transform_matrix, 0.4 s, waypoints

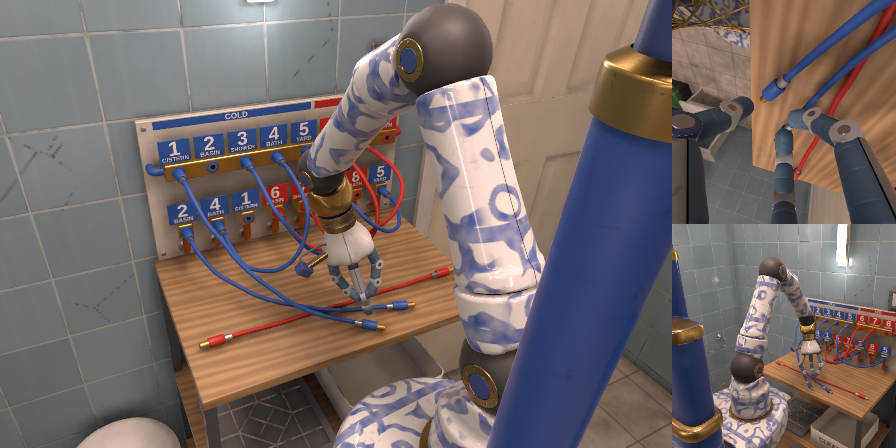R 405 -52 65, -21 -26 -94, 90 -42 -9, 28, tips 0 -40 146, 11 6 147, -12 7 147. Base. Camera -172 389 675, 70 -46 -54, -52 -85 4
matrix: 0.377 0.902 -0.210 0.405 0.869 -0.422 -0.256 -0.052 -0.320 -0.086 -0.944 0.065; gripper: 0.028; thumb: 0.000 -0.040 0.146; index: 0.011 0.006 0.147; middle: -0.012 0.007 0.147
base: 0.000 0.000 0.000

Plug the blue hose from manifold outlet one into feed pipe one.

matrix: 0.368 0.910 -0.190 0.403 0.884 -0.405 -0.233 -0.052 -0.289 -0.082 -0.954 0.055; gripper: 0.025; thumb: 0.000 -0.038 0.146; index: 0.008 0.004 0.147; middle: -0.009 0.005 0.147
base: 0.001 0.000 -0.001
